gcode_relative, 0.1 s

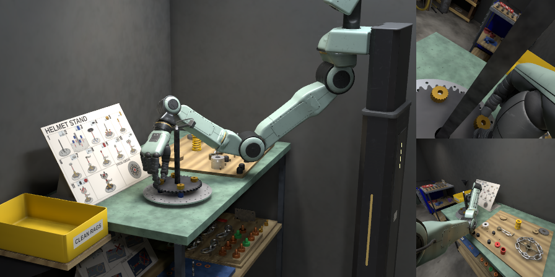R 503 541 65, -9 4 -99, -4 100 4, 8, tips 19 38 148, 22 77 149, 8 53 76, -13 50 68. Camera -607 2163 763, 48 -84 -27, -87 -49 0

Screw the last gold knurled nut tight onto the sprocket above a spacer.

G91 G1 X-0.2 Y0.8 Z-0.5 A0.2 B0.6 C5.3 S8.2
M100 (thumb) 0.8 -1.3 0.1
